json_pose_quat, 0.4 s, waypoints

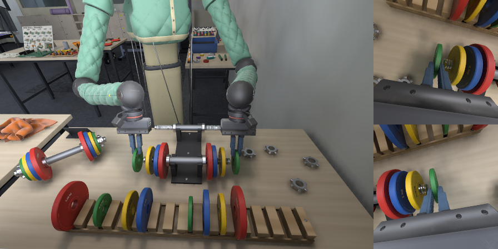R 717 -230 912, 32 -10 -94, -32 -95 0, 11. L 830 114 909, 32 -11 -94, -32 -95 0, 11. Base. Camera 1212 -159 1365, -78 19 -59, 26 96 -3
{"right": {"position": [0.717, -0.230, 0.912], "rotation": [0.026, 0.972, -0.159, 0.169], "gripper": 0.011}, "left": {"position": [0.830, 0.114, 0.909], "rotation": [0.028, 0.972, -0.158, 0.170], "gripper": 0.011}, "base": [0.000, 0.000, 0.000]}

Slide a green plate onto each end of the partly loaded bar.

{"right": {"position": [0.717, -0.229, 0.912], "rotation": [0.026, 0.972, -0.159, 0.170], "gripper": 0.000}, "left": {"position": [0.830, 0.113, 0.911], "rotation": [0.028, 0.972, -0.158, 0.172], "gripper": 0.000}}
